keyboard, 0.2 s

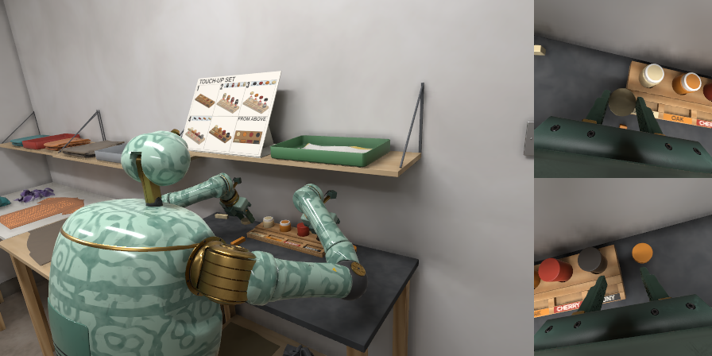R 163 546 1086, 34 84 43, 78 0 -63, 59. L -128 541 1287, 34 83 44, 79 0 -62, 45. Base. Camera 613, -2 28 96, 100 9 0

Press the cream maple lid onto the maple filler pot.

R> d25 f9 s9 L> d17 r2 s7 x10
